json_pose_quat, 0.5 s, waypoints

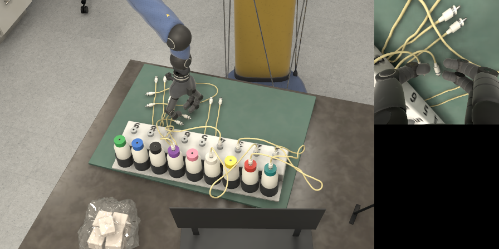R 815 -312 32, 9 -4 -99, -72 68 -9, 26, tips 0 -25 158, 15 23 160, -15 24 160. Base. Camera 2120 -38 1548, -63 -13 -77, -10 99 -8
{"arm": {"position": [0.815, -0.312, 0.032], "rotation": [0.036, -0.395, 0.917, -0.036], "gripper": 0.026, "thumb": [0.000, -0.025, 0.158], "index": [0.015, 0.023, 0.160], "middle": [-0.015, 0.024, 0.160]}, "base": [0.000, 0.000, 0.000]}

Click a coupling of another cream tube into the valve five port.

{"arm": {"position": [0.814, -0.313, 0.015], "rotation": [0.036, -0.395, 0.917, -0.035], "gripper": 0.014, "thumb": [0.000, -0.019, 0.158], "index": [0.015, 0.017, 0.160], "middle": [-0.015, 0.017, 0.160]}}
